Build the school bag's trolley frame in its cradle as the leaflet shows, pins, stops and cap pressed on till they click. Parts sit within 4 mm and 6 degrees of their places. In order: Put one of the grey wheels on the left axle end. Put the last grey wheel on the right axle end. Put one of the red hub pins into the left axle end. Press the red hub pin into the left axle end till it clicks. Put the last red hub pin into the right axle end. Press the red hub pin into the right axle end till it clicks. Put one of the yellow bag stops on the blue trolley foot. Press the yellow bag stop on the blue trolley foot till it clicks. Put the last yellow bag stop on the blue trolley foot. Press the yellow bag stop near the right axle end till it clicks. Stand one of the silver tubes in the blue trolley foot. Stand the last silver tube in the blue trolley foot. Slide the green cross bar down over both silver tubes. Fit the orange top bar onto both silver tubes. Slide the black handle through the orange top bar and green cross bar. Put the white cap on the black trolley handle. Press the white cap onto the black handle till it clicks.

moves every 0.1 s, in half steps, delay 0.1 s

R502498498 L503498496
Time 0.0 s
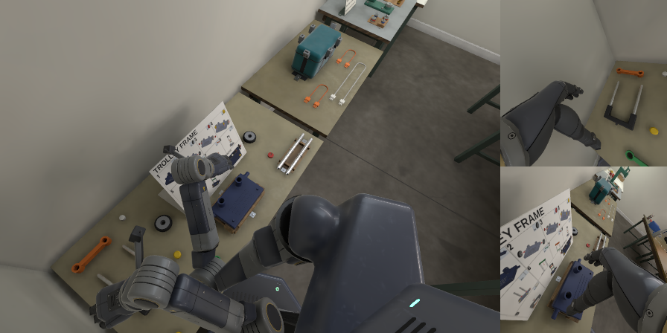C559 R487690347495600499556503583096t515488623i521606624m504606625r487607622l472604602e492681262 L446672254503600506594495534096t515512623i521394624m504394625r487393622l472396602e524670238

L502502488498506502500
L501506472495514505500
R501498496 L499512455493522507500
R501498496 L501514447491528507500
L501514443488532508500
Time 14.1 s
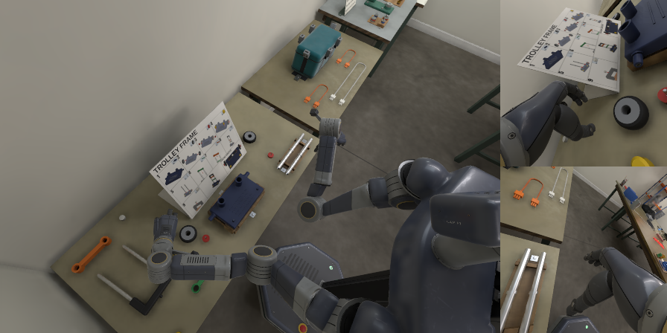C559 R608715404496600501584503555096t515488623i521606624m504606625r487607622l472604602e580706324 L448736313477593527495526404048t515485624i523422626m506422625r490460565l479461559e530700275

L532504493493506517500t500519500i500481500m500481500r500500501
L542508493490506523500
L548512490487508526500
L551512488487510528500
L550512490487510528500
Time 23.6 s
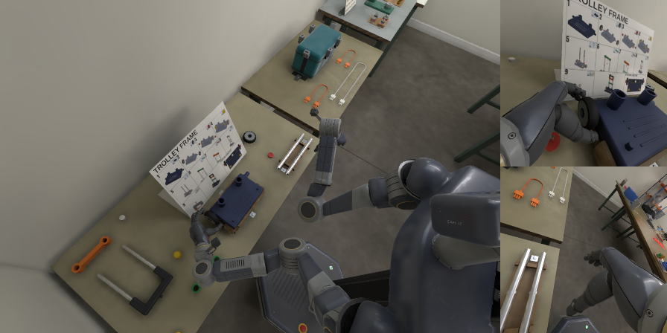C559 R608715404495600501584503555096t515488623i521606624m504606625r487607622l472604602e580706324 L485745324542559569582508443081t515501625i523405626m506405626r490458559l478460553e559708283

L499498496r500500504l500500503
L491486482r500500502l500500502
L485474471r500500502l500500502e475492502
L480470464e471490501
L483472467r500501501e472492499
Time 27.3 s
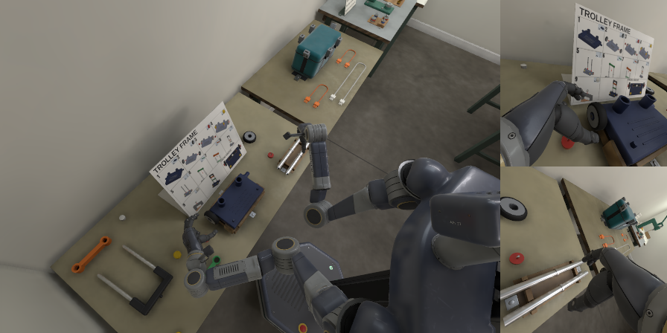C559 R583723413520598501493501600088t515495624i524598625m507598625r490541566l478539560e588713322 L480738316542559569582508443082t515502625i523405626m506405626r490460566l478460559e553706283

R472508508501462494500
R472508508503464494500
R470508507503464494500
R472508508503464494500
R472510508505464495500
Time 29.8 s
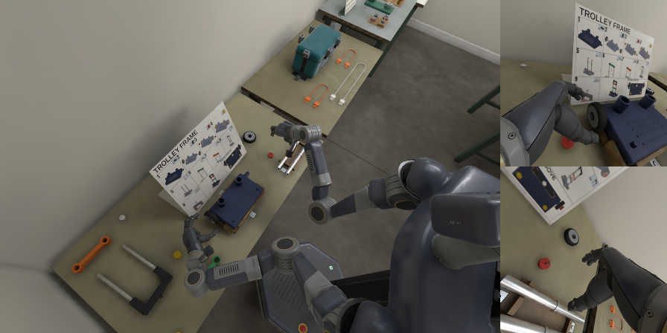C559 R561730420521592532416500555088t515495624i524598625m507598625r490541566l478539560e594717327 L480738316542559569582508443082t515502625i523405626m506405626r490460566l478460559e553706283

R475510506506464499500
R475508506506462499500
R474508508508462499500
R474508508508464499500
R474508508508464501500
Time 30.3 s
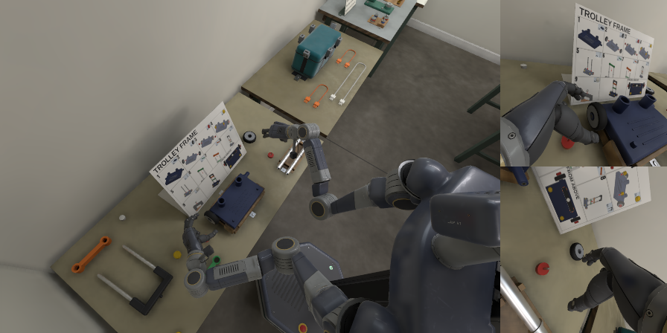C559 R553733423509589544402499522088t515495624i524598625m507598625r490541566l478539560e596717331 L480738316542559569582508443082t515502625i523405626m506405626r490460566l478460559e553706283

R474510508508464501500e493492519
R474510508508464501500
R474508508508462501500
R476508508508462501500
R476510508508464503500
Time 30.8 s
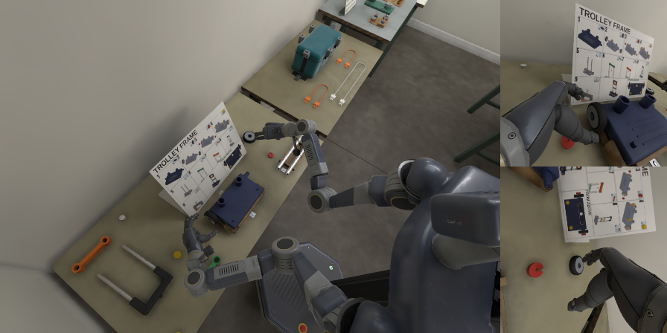C559 R545736426492586550401499487088t515495624i524598625m507598625r490541566l478539560e595715337 L480738316542559569582508443082t515502625i523405626m506405626r490460566l478460559e553706283

R474508510508464503500
R476508510508464501500
R476508510508462503500
R476510510508462503500
R476508508508464503500
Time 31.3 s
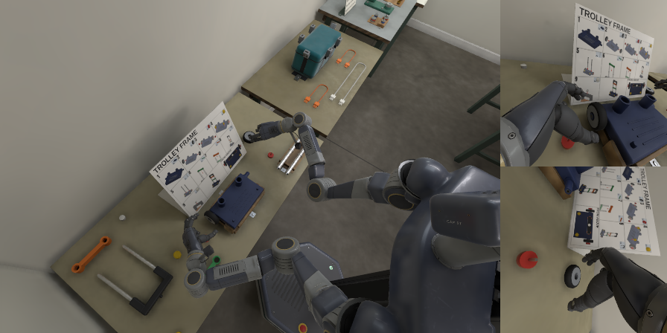C559 R537739429472582550412498453088t515495624i524598626m507598625r490541566l478539560e593712346 L480738316542559569582508443082t515502625i523405626m506405626r490460566l478460559e553706283

R478508509508466503500
R478506509508470503500
R483504505506476503500
R489502502504482503500
R496502501
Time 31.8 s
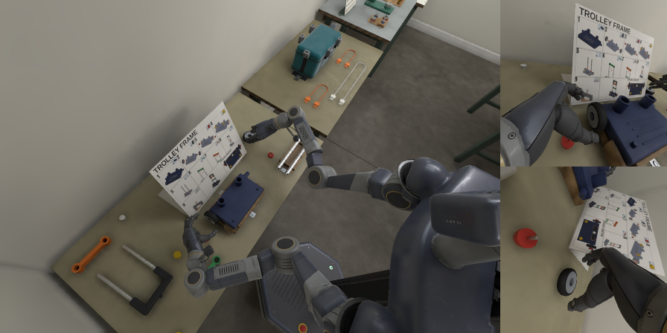C559 R531741431456578545429500430088t515495624i524598625m507598625r490541566l478539560e592705357 L480738316542559569582508443082t515502625i523405626m506405626r490460566l478460559e553706283

R498498500500498500500
hold
hold
R495514503
R490528509
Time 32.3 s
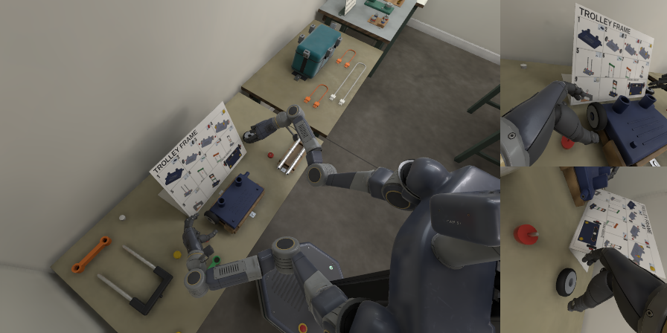C559 R530741432455578544430500428088t515495624i524598626m507598625r490541566l478539560e592704359 L480738316542559569582508443082t515502625i523405626m506405626r490460566l478460559e553706283

R490530512
R488528512502500500500
R488530510
R490528509
R495516505
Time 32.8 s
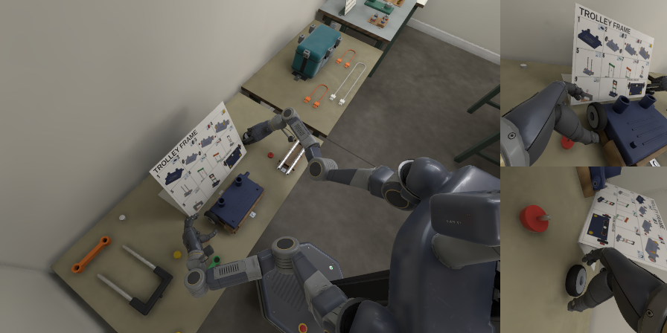C559 R526751435455578544430500428088t515495624i524598626m507598625r490541566l478539560e593701363 L480738316542559569582508443082t515502625i523405626m506405626r490460566l478460559e553706283

hold
hold
Rt500504500i500496500m500496500
Rt500512500i500488500m500488500
Rm500488500
R500498498t500511500i501489500m500488500
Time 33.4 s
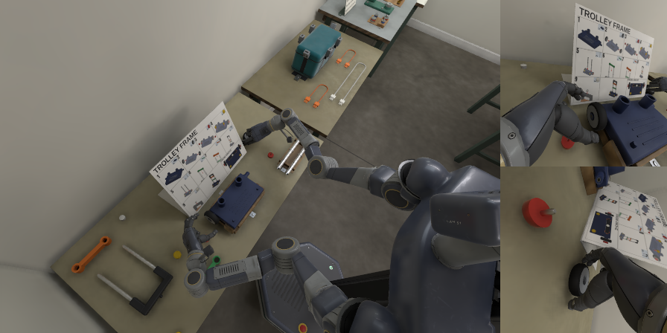C559 R526752436455578544430500428080t515500625i523594626m507594625r490541566l478539560e593700365 L480738316542559569582508443082t515502625i523405626m506405626r490460566l478460559e553706283

Rt500510500i501489500
Rt500506500i500497500m500497499r500500499l501500499
Rt500516499i500495500m499494499r500500497l501500497
Rt501524498i499492500m499491498
Rt501523498i499491500r500500497
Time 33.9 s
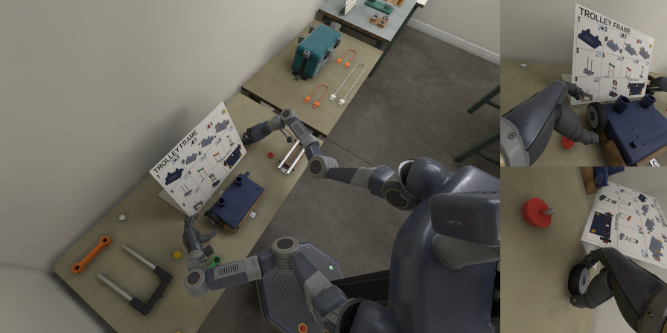C559 R526752436455578544430500428065t515507625i523587625m507586625r490541565l479539559e593700365 L480738316542559569582508443082t515502625i523405626m506405626r490460566l478460559e553706283

Rt501524497i500487499m500487498r500500497l501500497
Rm500486498r500500497
Rr500500497
Rr500500497l500500498
R503494496
R503472492494504499500i499488500m500487498r500501497l500501498
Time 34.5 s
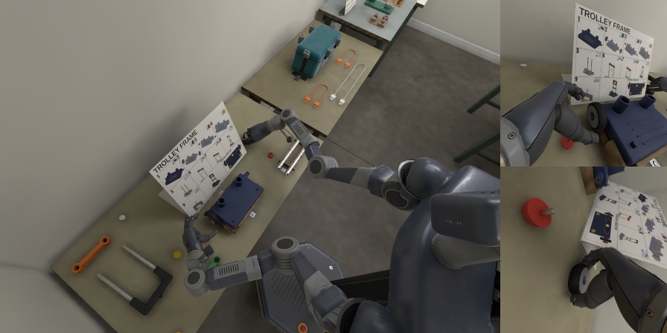C559 R526752436455578544430500428063t515508624i524586625m506586625r490540560l479539554e593700365 L480738316542559569582508443082t515502625i523405626m506405626r490460566l478460559e553706283

R506452487488508500500e486498487
R510454477480512499500
R514470468472516497500r499501499l500501499
R516482466468520499500
R516488468468520499500
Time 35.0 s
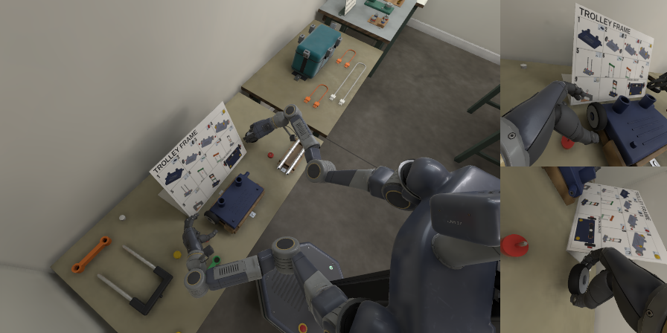C559 R528743430460585534423489438063t515508624i523586626m507586625r490541557l479541552e591701361 L480738316542559569582508443082t515502625i523405626m506405626r490460566l478460559e553706283

R516490468470518499500r500501499l500501499
R516492466470518499500
R516492466468520499500
R516492468468520499500
R516490468468518499500
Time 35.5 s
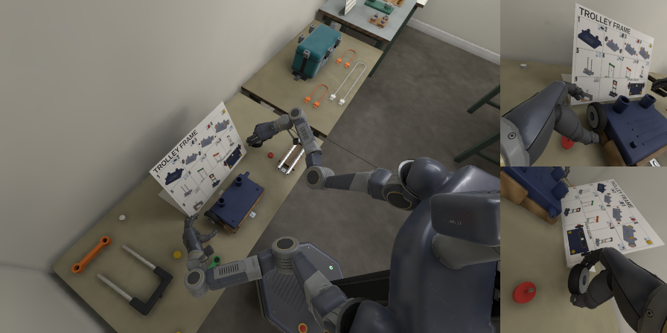C559 R533742421466593513413474459063t515508624i523586626m507586625r490542556l478542551e590705355 L480738316542559569582508443082t515502625i523405626m506405626r490460566l478460559e553706283

R516490468468518497500
R516492468470518497500
R514494468470518499500
R511496469468518499500
R509496469468520499500
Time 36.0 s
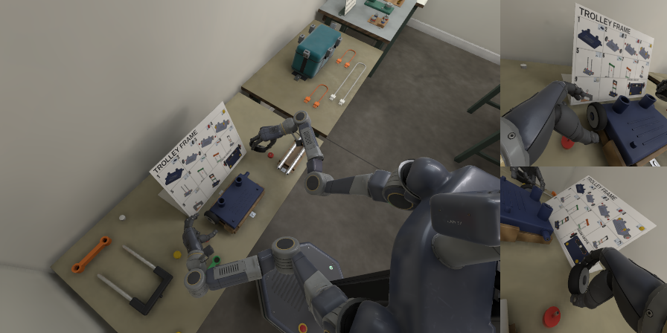C559 R537740411468594491407467484063t515508624i523586626m507586625r490542556l478542551e590707350 L480738316542559569582508443082t515502625i523405626m506405626r490460566l478460559e553706283

R507496469468520499500
R507498471468518497500
R505498470470518497500e491502482
R501500470470518499500
R497502471468518499500
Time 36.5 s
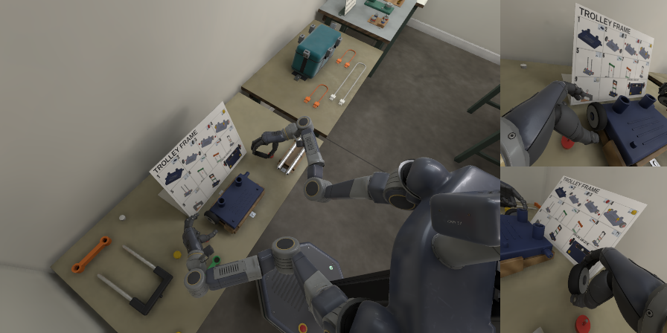C559 R538740403466589469406468512063t515508624i523586626m506586625r490542556l478542551e589709345 L480738316542559569582508443082t515502625i523405626m506405626r490460566l478460559e553706283

R494504473468518499500
R491506472470518499500
R486510473470520497500
R482512473470520497500
R478512474470518499500
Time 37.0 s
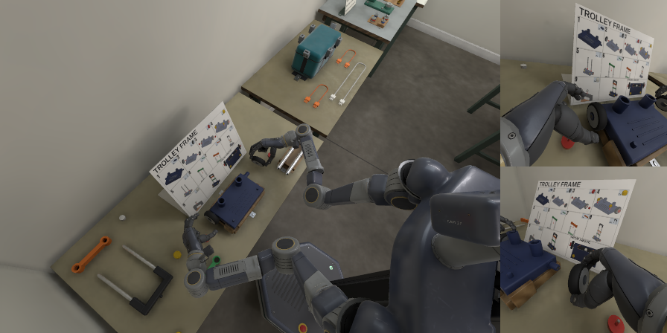C559 R535742395460577450410478537063t515508624i523586626m506586625r490542556l478542551e589711338 L480738316542559569582508443082t515502625i523405626m506405626r490460566l478460559e553706283

R478512474470518499500
R478512472470518499500
R477508470478514498500
R479504468486508500500
R487500480
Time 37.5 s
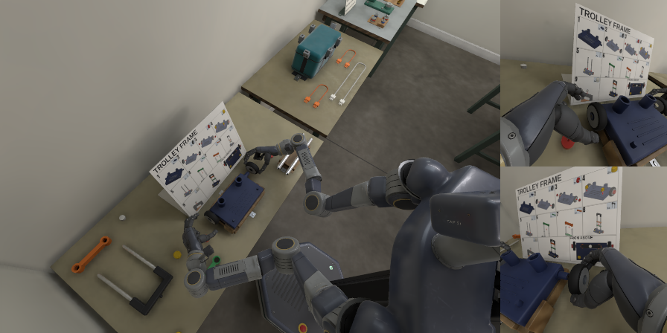C559 R528744387453563439417490554063t515508624i523586626m506586625r490542556l478542551e588712331 L480738316542559569582508443082t515502625i523405626m506405626r490460566l478460559e553706283

R497500493500502500500
hold
R502498498
hold
R499498496498500502500
R497498491
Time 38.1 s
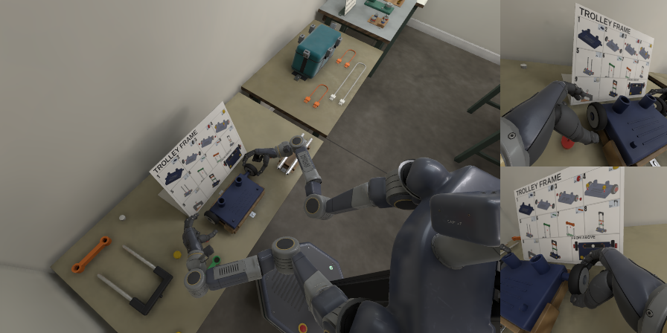C559 R527744385452563439418491556063t515508624i523586626m506586625r490542556l478542551e589713329 L480738316542559569582508443082t515502625i523405626m506405626r490460566l478460559e553706283

R494498487498500502500
R492498485
R490498484e494498487
R489498482
R489498480
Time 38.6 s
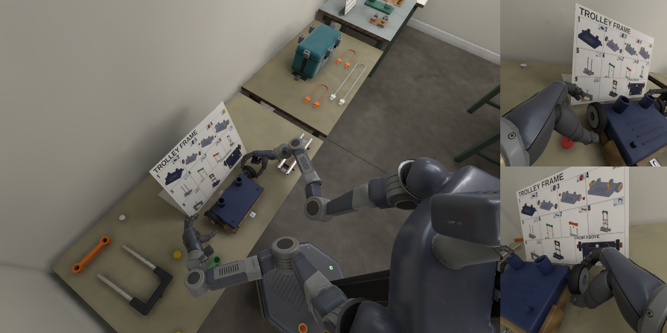C559 R525744382451561438418491556063t515508624i523586626m506586625r490542556l478542551e589713326 L480738316542559569582508443082t515502625i523405626m506405626r490460566l478460559e553706283

R491498480
R494498487 L502498498
hold
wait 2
Rt501512500i499494500m500494500
Rt501500500i500499500m500499500
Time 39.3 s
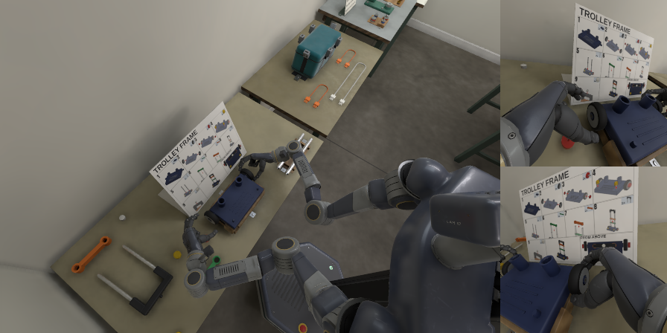C559 R523744378451561438418491556063t515508624i523586626m506586625r490542556l478542551e589713323 L480738316542559569582508443082t515502625i523405626m506405626r490460566l478460559e553706283

Rt500498500i500502500m500501500
Rt500498500i500503500m500503500
Rt500497500i500504500m500504500
Rt500493500i500508500m500508500r500499502l500499501
Ri500506500r500497503l501497503
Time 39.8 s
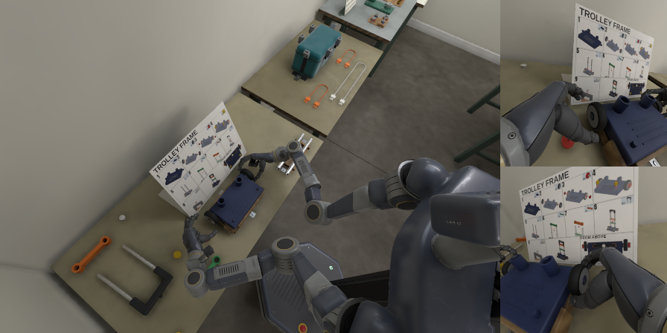C559 R522744378451561438418491556069t515504624i523589626m507589625r490542556l478542551e589713323 L480738316542559569582508443082t515502625i523405626m506405626r490460566l478460559e553706283

Rr500499506l501498505
Rr500499504l500499503
Rr500500503l500500502
R507492507r500500502l500500502
R517480519r500500502
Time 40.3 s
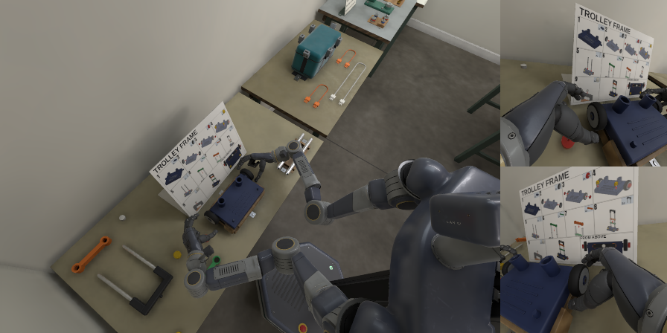C559 R522744378451561438418491556082t515498624i523595626m507595625r490540562l478539555e589713323 L480738316542559569582508443082t515502625i523405626m506405626r490460566l478460559e553706283

R526470529r500500502
R527468531r500500502l500500502
R521476522r500500502
R509488510r500500502
Rl501500501
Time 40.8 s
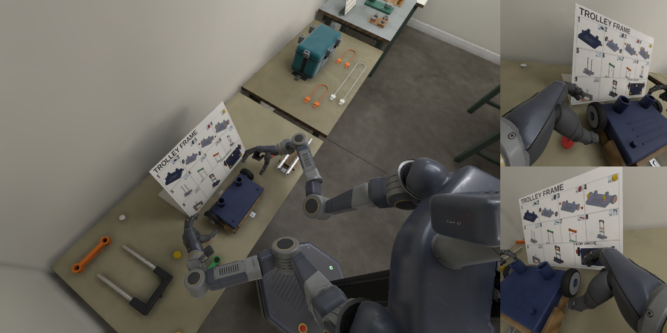C559 R528738385451561438418491556082t515498624i523595626m507595625r490540565l478539558e587712328 L480738316542559569582508443082t515502625i523405626m506405626r490460566l478460559e553706283

hold
hold
Ri500501500m500499500
Rt500498500i498504500m499486498
Rt500494499i495507499m498461481
Rt500491499i493509498m499454463
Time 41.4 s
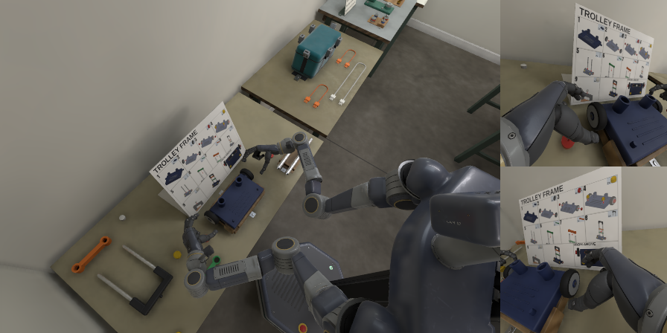C559 R528738385451561438418491556080t515497624i522598626m506587624r490540566l479539559e587712329 L480738316542559569582508443082t515502625i523405626m506405626r490460566l478460559e553706283

Rt500492499i494507498m501467456
Rm501485471
hold
Rm500498493
hold
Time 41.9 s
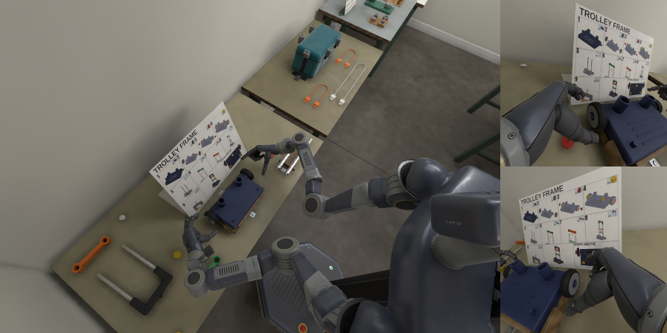C559 R528738385451561438418491556072t515488623i515606623m506544579r490540566l479539559e587712329 L480738316542559569582508443082t515502625i523405626m506405626r490460566l478460559e553706283

hold
hold
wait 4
R526502525503506494500t500505501i500488502
R552506551508510489500t500511501i500482502
R568508566511512486500t500515501i500483501e504494539
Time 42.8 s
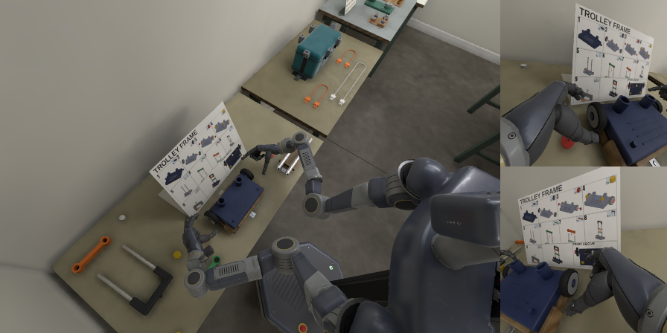C559 R530738388451562439419492557070t515489623i515604624m506544574r490540566l479539559e588712330 L480738316542559569582508443082t515502625i523405626m506405626r490460566l478460559e553706283

R573508573511512484500t500513500i500488500e503492545
R575508575509514483500t500512500i500488500e506494550
R573508573509514483500t500513500i500494500e510494548
R566506566511512486500t500511500i500495500e509492544
R554506554508510487500t500504500i500497500
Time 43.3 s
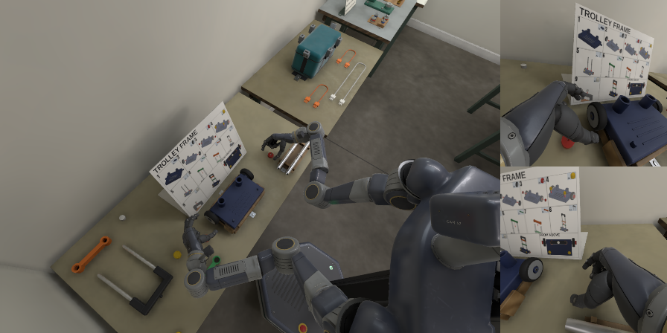C559 R549741408454574451425498567038t515509624i515580625m506544574r490540566l479539559e590711342 L480738316542559569582508443082t515502625i523405626m506405626r490460566l478460559e553706283

R530502529t500502500
R509498508502502498500t500499500
Rt500508499i500491499m500500498r500500499l500500499
Rt500502500i500498500m501500500r499500500l500500501
Rt500510499i500490499m500500498r500500498l500500499
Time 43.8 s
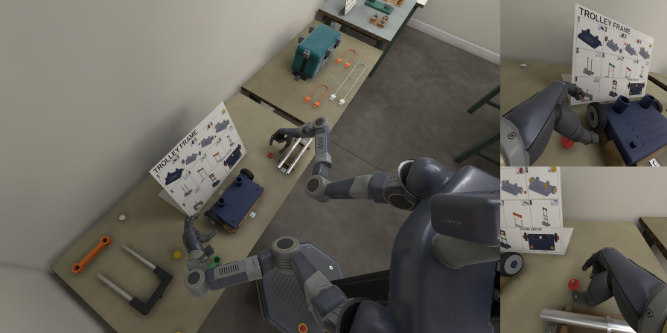C559 R557742416457579456429500570029t515516624i515576625m506544574r490540566l479539559e591710346 L480738316542559569582508443082t515502625i523405626m506405626r490460566l478460559e553706283

Rt500498500i500504500m500500501r500500501l500500501
R499506496
R493520491r500500501
R488530486
R488532486
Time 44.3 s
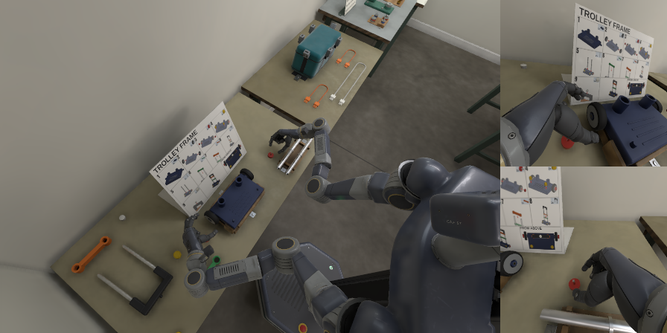C559 R556744415457579456429500570027t515518624i516576625m506543574r490540566l479539560e591711345 L480738316542559569582508443082t515502625i523405626m506405626r490460566l478460559e553706283

R488532486
R488532486
R492524488
R497510493
R500500498500500500500
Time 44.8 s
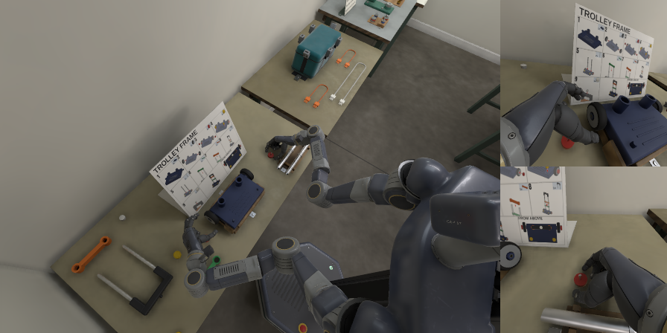C559 R553753412457579456429500570028t515517624i515577625m506543574r490540566l479539560e593713342 L480738316542559569582508443082t515502625i523405626m506405626r490460566l478460559e553706283

Rt499504500i499497500
Rt499512500i499489500
hold
Rt499511500i500489500
Rt500503499i501495499
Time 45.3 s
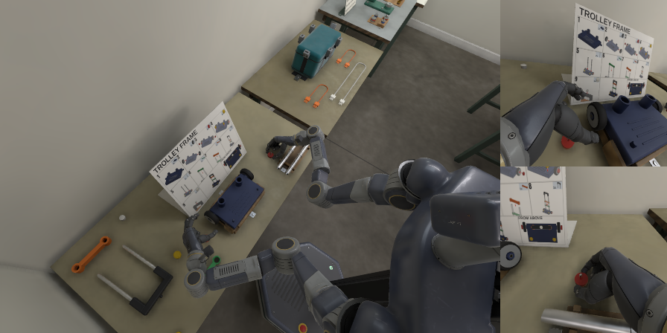C559 R553753412457579456429500570015t515526624i515569625m506543574r490540566l479539560e593713342 L480738316542559569582508443082t515502625i523405626m506405626r490460566l478460559e553706283

Rt501514496i503484495m500500498r500500497l500500498
Rt502525491i504474490m500500497l501500497
Rt501521493i503480493m500500497r500500497
Rt501522493i503479493m500500497r500500497l501501497
Rt501520494i503481494m500500497r500500497
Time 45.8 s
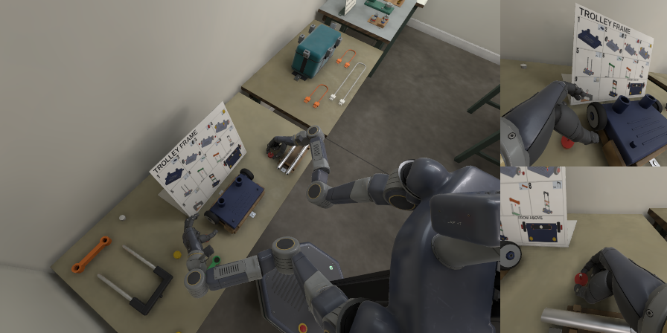C559 R553753412457579456429500570012t516528624i515566625m506543571r490540563l479539557e593713342 L480738316542559569582508443082t515502625i523405626m506405626r490460566l478460559e553706283

Rt500511497i501489497m500500497r500500497l500500498
Rt500514496i502486496m500500497r500500497l500500498
Rt500511497i502489497m500500497l500500498
Rm500500497r500501497l500501498
Rm500500497l500501498 Lt500501500i499498500m500506499
Rl500501498 Lt501504500i497495500m499524492
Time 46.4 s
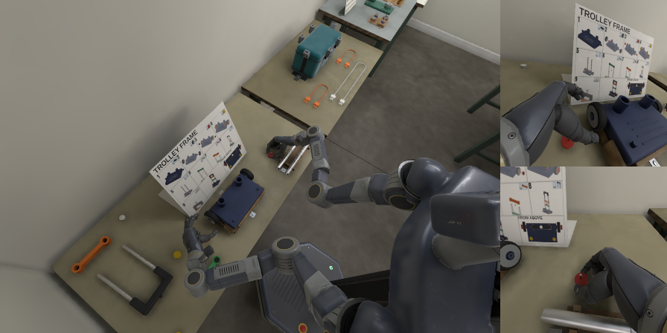C559 R553753412457579456429500570013t516527624i515567625m506544565r490540558l479540553e593713342 L480738316542559569582508443082t515502625i523405626m506405626r490460566l478460559e553706283

Rm500501498r500501499 Lt501507499i494492499m499545472
Lt500508499i493492498m500543457
Lt500506498m501526459
Rr499501499l500501499 Lt500504499
hold
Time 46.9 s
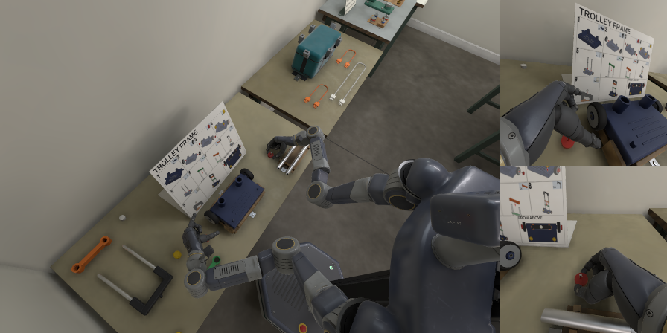C559 R553753412457579456429500570013t516527624i515567625m506545563r490541557l478541551e593713342 L480738316542559569582508443071t515511623i516395624m506456580r490460566l478460559e553706283

Lm500500497
hold
R500494498 L502496500500502498500t500491501i500504501m500500499
R495470491500498502500 L507488509504506490500t500483502i500511502
R489444482499494506500 L511478518507512483500t500484501i500511501
R472440459498484512500 L514468525510516477500t500487500i500513500
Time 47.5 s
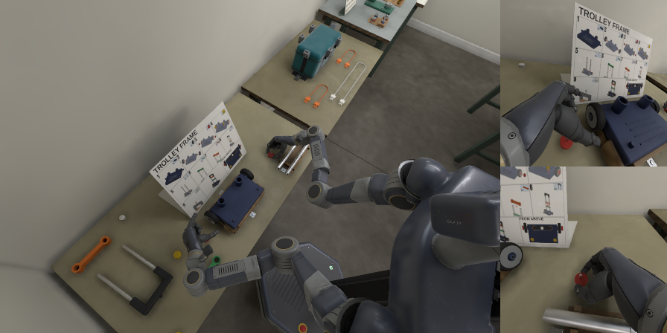C559 R552751411457578455428500570013t515527624i515567625m506545563r490542556l478542550e592713341 L481737317545557569581506442062t515504624i515400625m506456575r490460566l478460559e552705284

R458446436497476520500e483494481 L517462529513518472500t500489500i500511500
R449452427494474523500t501514496i502486496r500501500 L519462532513520470500t500488500i500512500
R448454424494472523500t502518495i503483495 L519462532511522469500t500493500i500512500
R448456424494472523500t502521493i503480493 L521462532511520469500t500496500i500505500
R448458424494472523500t502523492i503477492 L521462532513520470500t500502500
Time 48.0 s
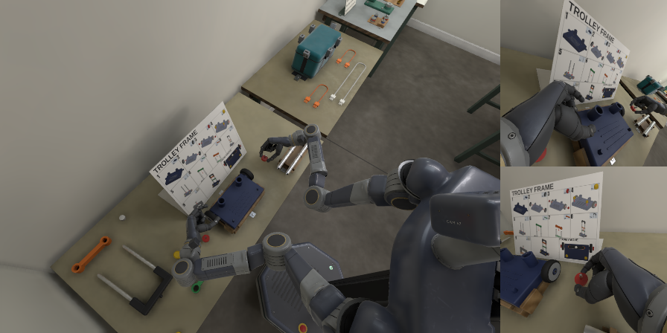C559 R541736395454569444416488554013t516528624i516567625m506545563r490543556l478542550e589712336 L486727325569534564569493428033t515485625i515419625m506456575r490460566l478460559e543700285

R448458424494472525500t503526490i503475490 L521462532513520470500t500495499i500505499m500500499
R448458424494472525500t502523492i503477492e479488478 L521462532511520471500t500499500i500502500m500500499
R448456424494472523500t502515496i503485496m500501499r500501499e477484480 L523462534511520471500t500494499i500507499
R446456424496472524500t501510497i502489497e481484481 L521462532513520472500t499500500i500499500m500500501
R448458424496472526500e481484483 L518470527510516475500m500500501
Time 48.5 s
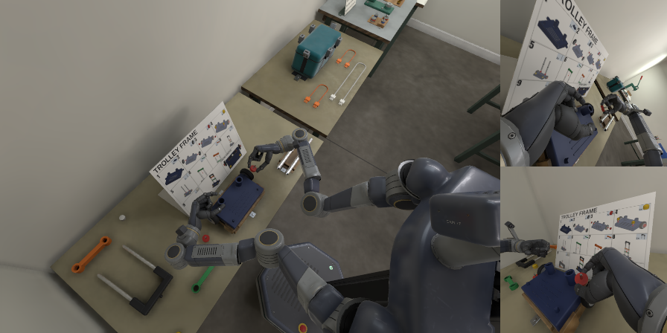C559 R526724373458556429410471531012t516528624i515567625m506545563r490543556l478542550e585710329 L493716334586505551551485415028t515483624i515424625m506456574r490460566l478460559e536693286

R448456424494472525500 L515476521507512481500
R446456424494472523500 L511486510504506490500t500501500
R448458424494474523500
R455462432495476519500
R465470445497480516500
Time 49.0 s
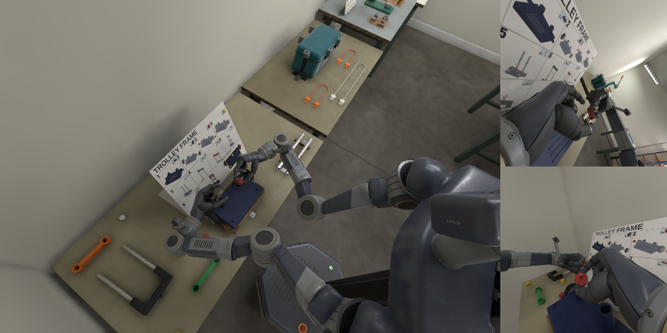C559 R511712352467543416413451509014t516527623i515567625m506546562r490544555l478542550e579705325 L496710339590490542540483410028t515483624i515423625m506456575r490460566l478460559e533691286

R481482470498490510500
R495494491499498504500
hold
R502498500
hold
hold
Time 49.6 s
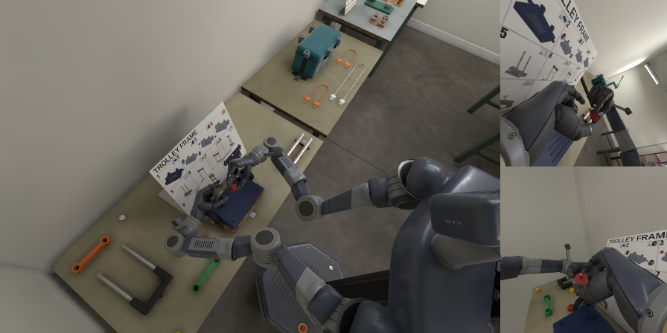C559 R506708345472539412417445502014t516527623i515567625m506546562r490544555l478542550e577703324 L496710339590490542540483410028t515483624i515423625m506456575r490460566l478460559e533691286

L517498507
L532496514498498498500
L540494517
L538494515498498498500
L523498508498498500500
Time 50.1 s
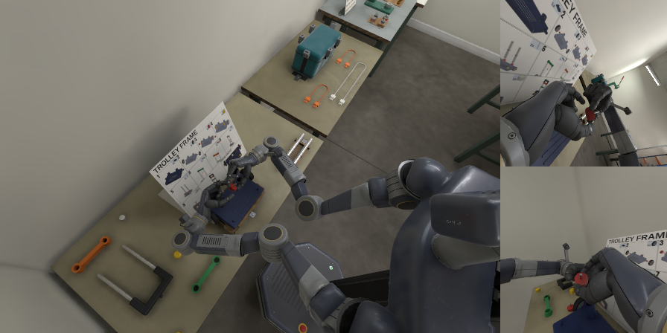C559 R506708345472539412417445502014t516527623i515567625m506546562r490544555l478542550e577703324 L502709342590489543541482411028t515483624i515423625m506456575r490460566l478460559e540692290

L508498501
hold
Lt500496500i499503500
Lt500488500i499511500
Li500511500
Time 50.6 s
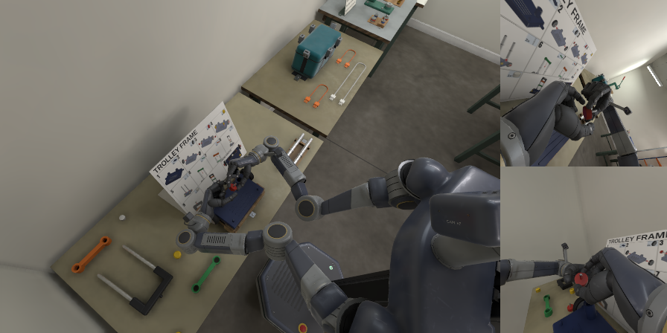C559 R506708345472539412417445502014t516527623i515567625m506546562r490544555l478542550e577703324 L504709342589489544542481411026t515481624i515425625m506456575r490460566l478460559e543692291

Lt500490500i500511500
Lt501499500i501503500
L502500498t502487496i503514496m500500498r500500498l501500499
Lt503474490i505526489m500500497r500500497l501500497
Lt503468487i505531486m500500497
Lm500500497r500500497
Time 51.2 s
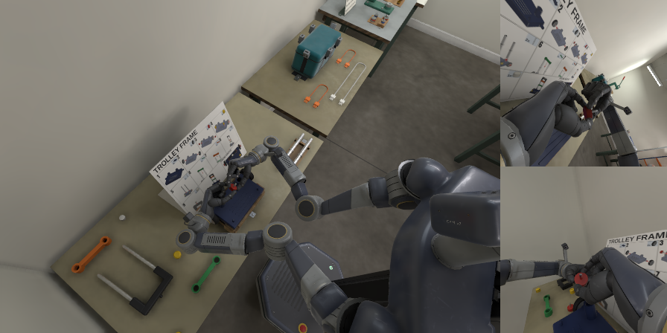C559 R506708345472539412417445502014t516527623i515567625m506546562r490544555l478542550e577703324 L504709342589489544542481411012t515472624i517433625m506456573r490460564l479460558e543692291

Lt504468487i504532486m500500497r500500497l500500498
Lm500500497l500500498
Lm500500497r500500497l500499498
hold
Rt500508498i501492498 Lm500500497r500499497l500499498
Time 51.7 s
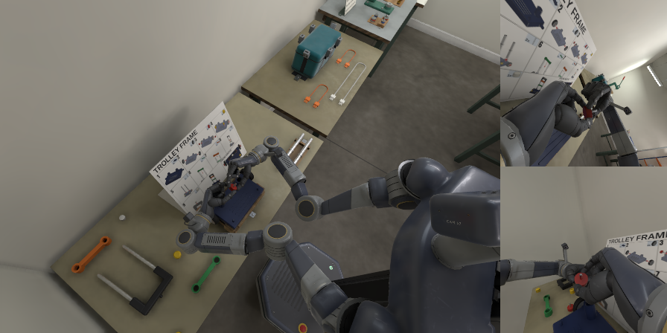C559 R506708345472539412417445502014t516527623i515567625m506546562r490544555l478542550e577703324 L504709342589489544542481411012t515472624i515434625m506456568r490460560l479460554e543692291

Rt500503500i500497500
Rt500499500i500501500 Lm500500497l500499498
Rt500498500i500502500 Lm500500497r499499499l500499498
Rt500497500i500503500
Rt500496500i500504500
